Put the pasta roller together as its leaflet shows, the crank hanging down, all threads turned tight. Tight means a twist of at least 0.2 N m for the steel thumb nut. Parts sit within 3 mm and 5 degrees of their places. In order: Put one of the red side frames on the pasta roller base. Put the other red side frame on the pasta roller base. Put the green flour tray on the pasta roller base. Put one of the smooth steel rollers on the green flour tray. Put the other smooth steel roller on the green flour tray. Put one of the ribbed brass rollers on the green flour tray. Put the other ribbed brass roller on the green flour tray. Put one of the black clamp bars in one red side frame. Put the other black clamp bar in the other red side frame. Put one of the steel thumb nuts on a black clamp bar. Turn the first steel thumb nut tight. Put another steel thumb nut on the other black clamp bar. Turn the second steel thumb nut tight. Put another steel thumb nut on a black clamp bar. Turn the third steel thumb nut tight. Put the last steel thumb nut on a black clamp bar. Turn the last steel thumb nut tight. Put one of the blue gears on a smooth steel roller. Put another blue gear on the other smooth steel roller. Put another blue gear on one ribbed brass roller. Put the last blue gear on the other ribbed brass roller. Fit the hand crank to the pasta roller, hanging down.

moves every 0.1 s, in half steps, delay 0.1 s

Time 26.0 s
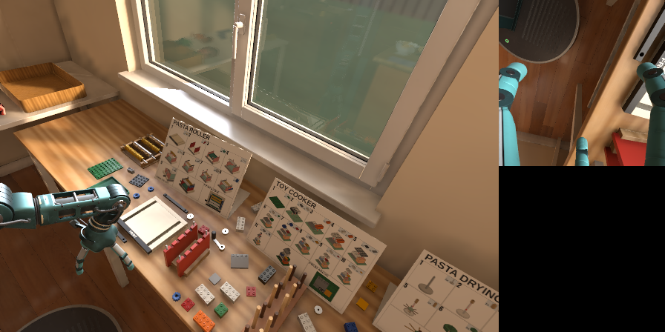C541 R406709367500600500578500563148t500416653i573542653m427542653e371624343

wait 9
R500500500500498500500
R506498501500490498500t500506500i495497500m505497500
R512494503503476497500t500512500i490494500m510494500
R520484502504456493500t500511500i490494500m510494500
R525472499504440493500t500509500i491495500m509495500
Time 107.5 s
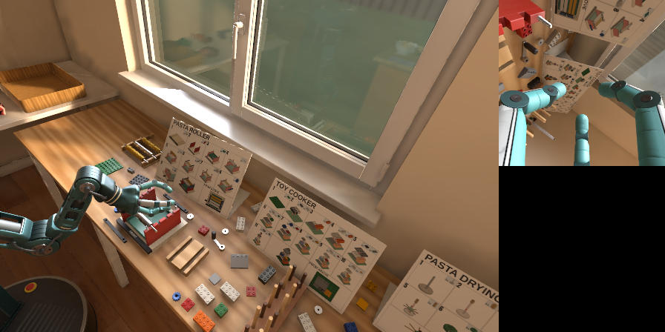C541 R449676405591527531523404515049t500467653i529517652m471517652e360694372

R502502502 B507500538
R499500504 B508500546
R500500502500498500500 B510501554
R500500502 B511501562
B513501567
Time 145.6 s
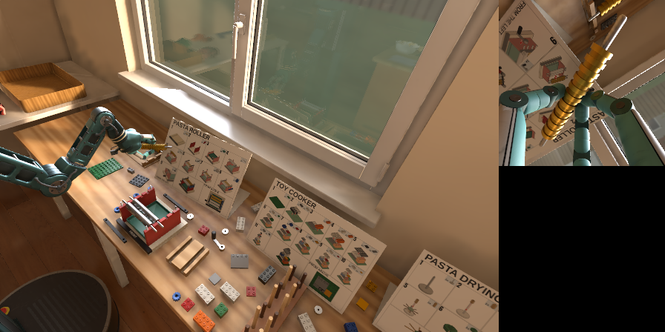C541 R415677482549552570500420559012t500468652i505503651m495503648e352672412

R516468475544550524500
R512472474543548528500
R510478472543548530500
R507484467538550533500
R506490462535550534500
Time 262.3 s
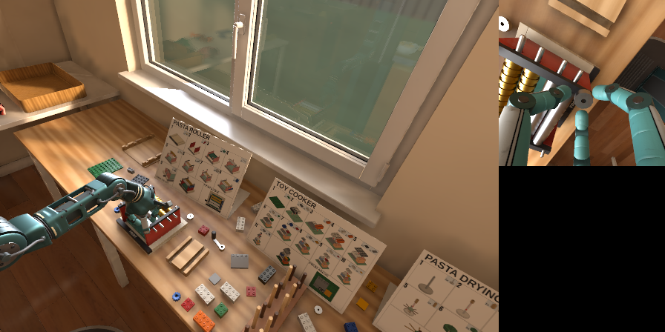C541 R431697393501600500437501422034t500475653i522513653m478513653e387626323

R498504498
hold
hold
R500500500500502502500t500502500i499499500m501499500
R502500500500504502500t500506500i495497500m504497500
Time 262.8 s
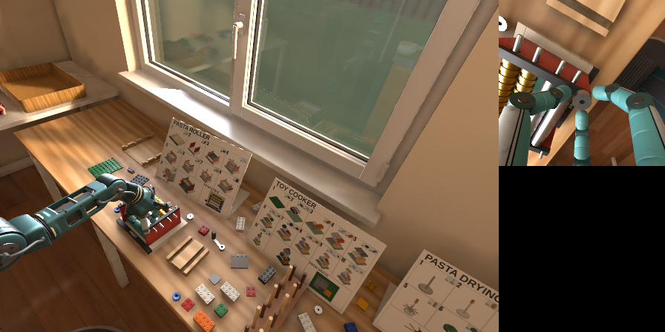C541 R430698392500600500437500423033t500475653i522513653m478513653e387626323

R502500500500506500500
R500500500500512500500t500506500i495497500m505497500
R498500500500534502500t500506500i495497500m505497500
R498500502500560502500t500501500i498499500m505497500
R500500502498582500500t500504498i496498498m503498498
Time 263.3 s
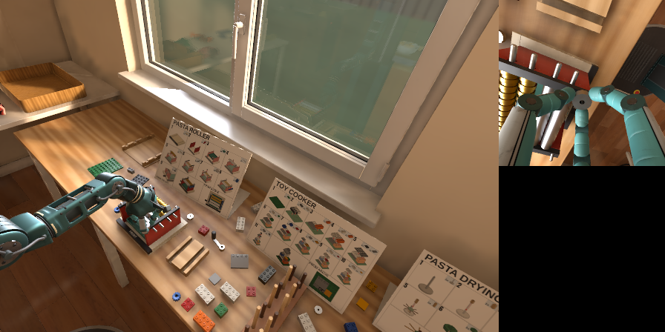C541 R430698393499600500419499442022t500481654i517510654m483510653e387626325

R500502500498596500500t500509495i489494494m509495495
R500500500500606500500t500514493i484491491m514492492
R500500500500610500500t500515493i483490490m516491491
R500500500498610500500
R498498500498610500500
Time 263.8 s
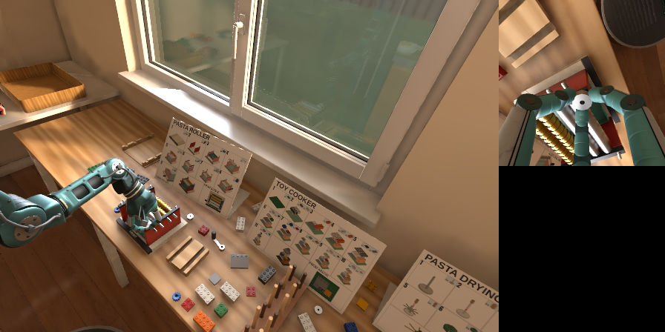C541 R431698393499600500403499524019t500482652i516509652m485509652e390624335

R498498500498612500500
R500498500498612502500
R500498500500612502500
R500498500500612500500
R500498502498610500500
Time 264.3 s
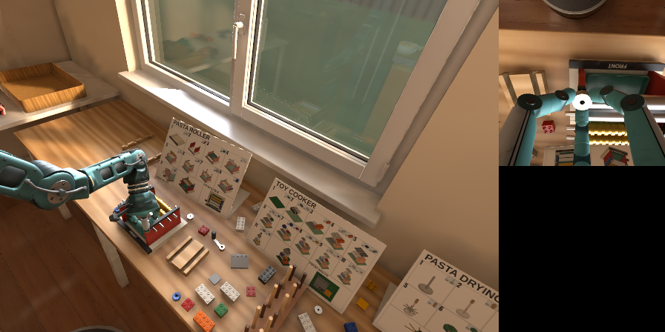C541 R431698393500600500472499596019t500482652i516509652m485509652e399615353

R500498502498610500500
R500498500500612500500
R500498500502612500500
R502498502502612500500
R502498502500610500500
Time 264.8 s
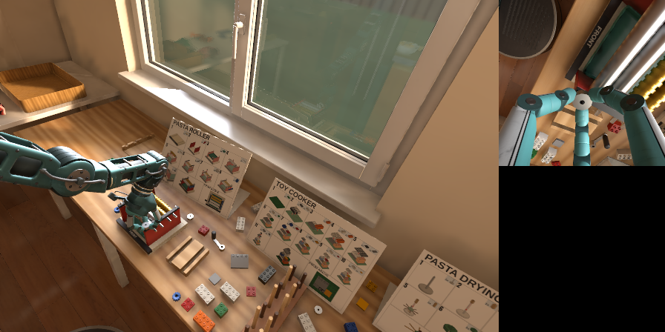C541 R430698392500600500576500565019t500482653i516509652m485509652e411609356

R502498502500610500500
R502498502502612500500i484489491m514491492
R502498502502612500500i484489491
R502498502502612500500i484489491
R500498502500610500500i484489491
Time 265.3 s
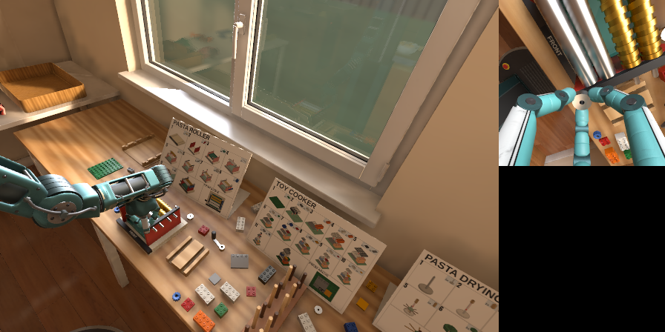C541 R430698392500600499594500467019t500482653i516509652m485509652e406618340

R500500502500610500500i484489491
R502500502500612498500i484489491
R502498500500612498500i484489491
R502498500500606498500i484489491
R500498500500600498500i484488490
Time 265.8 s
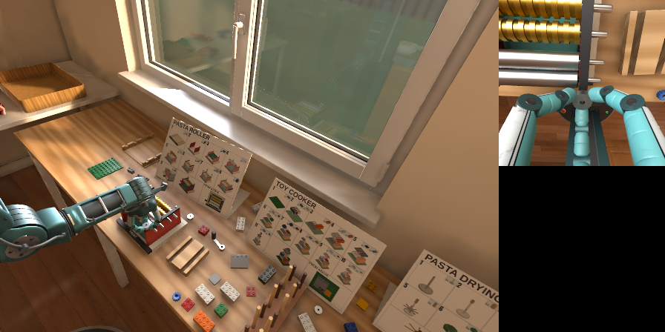C541 R430698392499600499529499404019t500483652i516509653m485509652e395624329

R500498502500592498500i484488490
R500498500502580498500i484488490
R500496500502558498500i484488491
R500498502500528500500i484488490
Ri484488490
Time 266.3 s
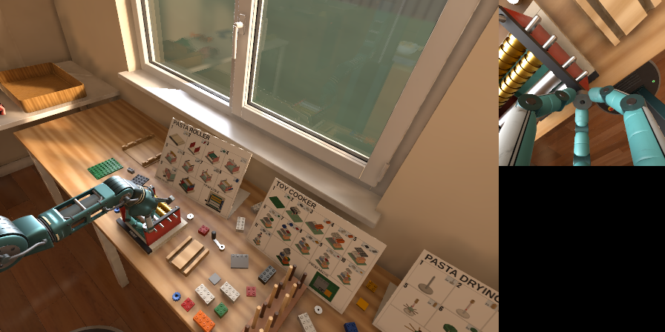C541 R430698393500600500460500408019t500483652i516509653m485509652e388626323

Ri484488490
Ri484488490
Rt500507497i492494495m507496496
R500496500502498498500t500499500i499500500m501500500
R500498500502480498500i501500500m499500500
R500498498500448500500t500498500i501501500m499501500
R502500498500422500500t500498500i501501500m499501500
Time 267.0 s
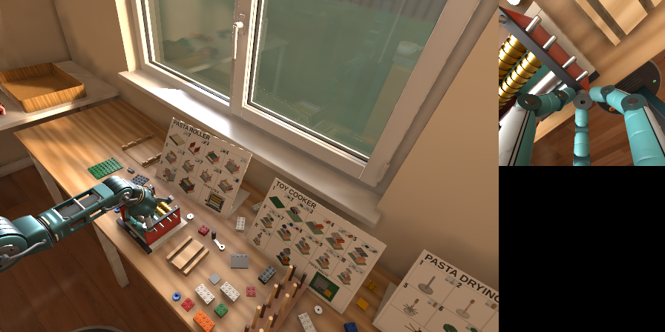C541 R430698393500600500471500404023t500481653i518510653m483510653e388626323

R502500500500404500500t500498499i502501499m498501499
R500500500500394500500t500495500i504502500m495503500
R500500500500388500500i503502500m496502500
R502500500500382500500t500497500i502501500
R500500500500382500500
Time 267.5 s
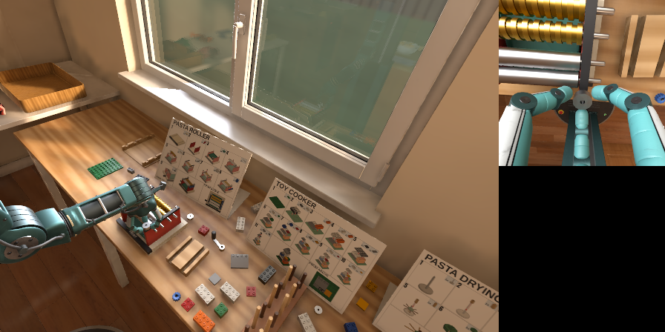C541 R430698392501600501560500420032t500476653i521512653m479512652e399623332

R500498500498382500500
R500500500498382500500
R500500500498382500500
R500500500498384500500
R500498500498384500500
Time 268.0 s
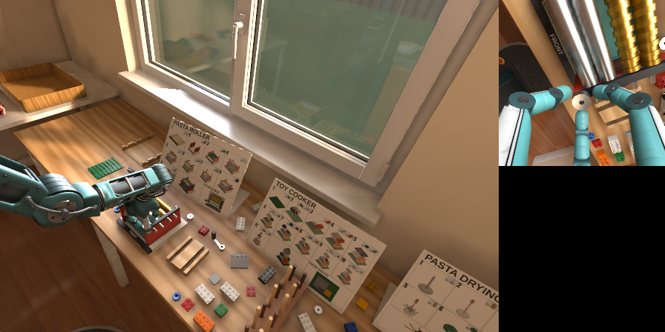C541 R431698392501600501598499518033t500475652i522512653m479512652e410613349

R500498500500384500500
R498500502500382500500
R498500502498382500500
R500498502498382498500
R498500500500384498500
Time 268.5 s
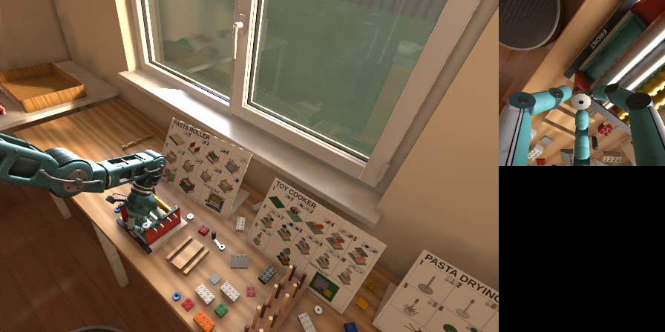C541 R431698393500600501529499596033t500475652i522512653m478512652e406610358

R498500500500384500500
R498500498500384498500
R500500498500382498500
R498500498498384498500
R498500500498384498500
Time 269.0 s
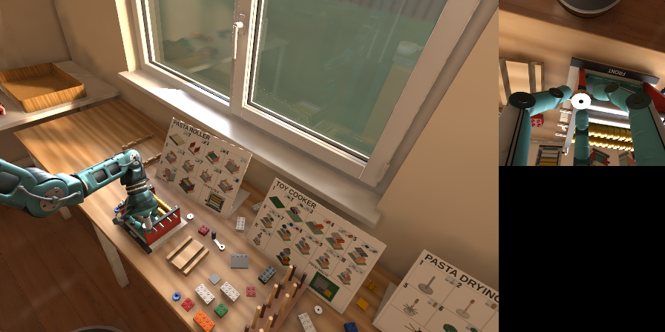C541 R431698393500600501428499570033t500475652i522512653m478512652e394620345

R498500500500384498500
R500500498500384500500
R501500496500388500500
R500500498502392500500
R500500500502402500500
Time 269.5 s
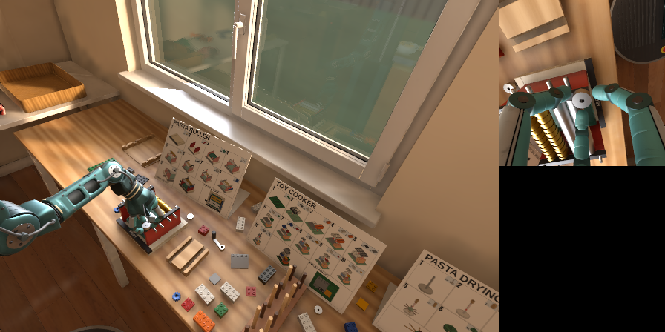C541 R430697392500600499402500480033t500475652i522512653m478512652e388625330

R502500500502412498500
R502500500502432498500
R502500500502466498500
hold
R500502498500498500500
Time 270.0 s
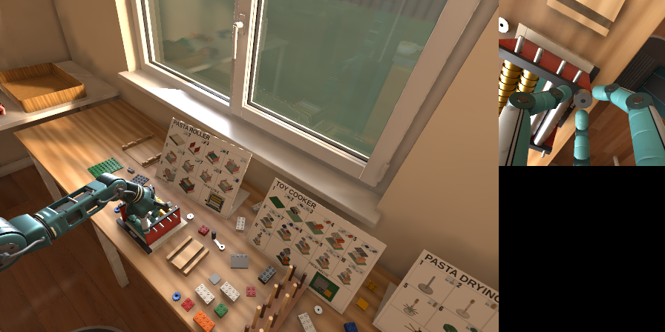C541 R431697393500600501437501423033t500475652i522512653m478512652e387626323

hold
hold
R498502498498502502500t500505500i495497500m504498500
R497504497496504501500
R498502500498508500500t500505500i495497500m504498500
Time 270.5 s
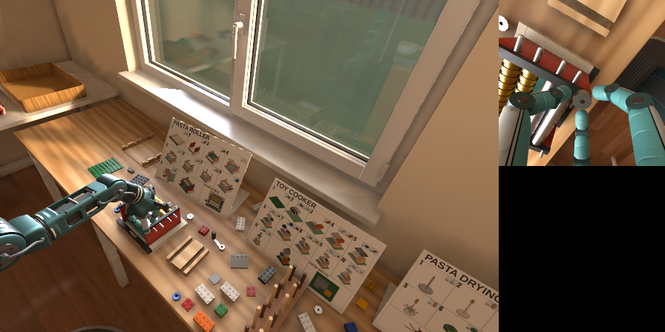C541 R430698392500600500437500423029t500478652i520511653m480512652e387626323

R500500500498514500500t500499500i495497500m504497500
R498500498500536500500t500499500i499499500m504497500
R498500500500562500500m504497500
R500500500500584500500t500501500i497498499m501499500
R500500502500600500500t500510496i488493494m510494495
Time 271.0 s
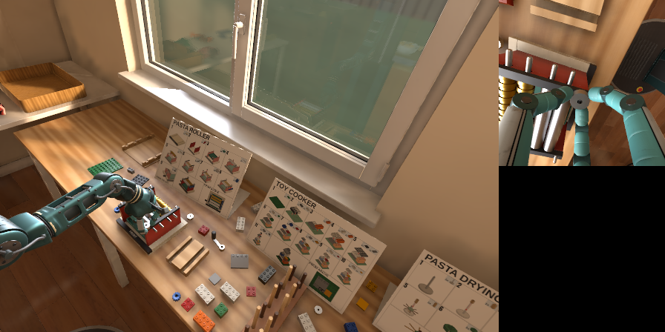C541 R430698392500600499418499443023t500478653i516509653m485509653e387626324

R502500502498608500500t500518492i478488487m519489488
R502500502498612500500t500523488i474485482m526485481
R502500502500616498500i476486483m525485482
R502498500500616498500m524486483
R502498498498590500500m523486484
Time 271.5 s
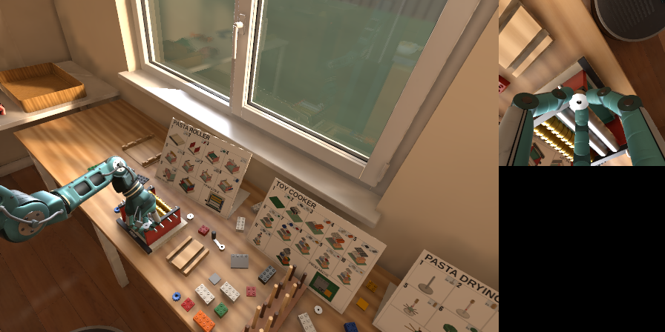C541 R430698392500600500412500548017t500479652i513507651m486508652e393620343

R500498498498560502500m523486484
R498498500500542500500t500518492i482489489m518489489
R498498498500538500500t500516493i484490491m516490490
R498498498500538500500i484490490m516490490
R498498498500540502500t500517492i483489490m518489489
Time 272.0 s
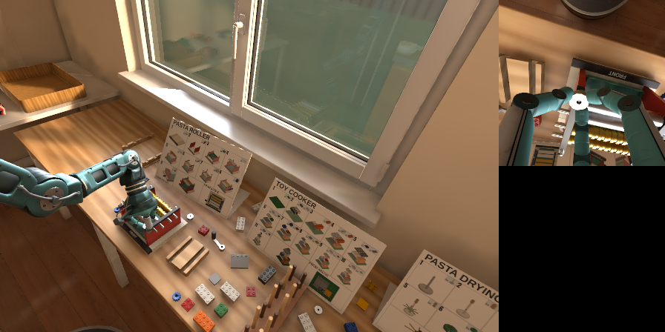C541 R430698392501600500448501585018t500479652i513507652m486508652e397616351

R498498498500564502500t500520490i481488487m520487486
R498498498500594500500t500522489i478486485m523486484
R498498498500612500500t500522488i477486484m524485483
R499498496500614502500i477486484m524485483
R499498494500598502500m523485483
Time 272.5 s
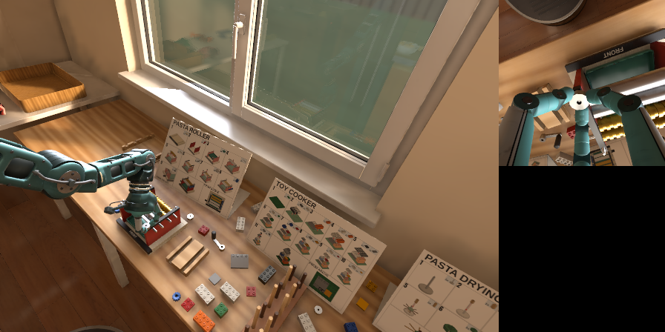C541 R430698393501600500512500599018t500479652i513507652m486508652e405610358

R497498495500576502500i477486484m523485484
R495498495500564500500i477485484m523485483
R495498495500560500500i477485484m523484483
R495498495500560502500i477485484m523484483
R495498495500560502500i477485484m523484484
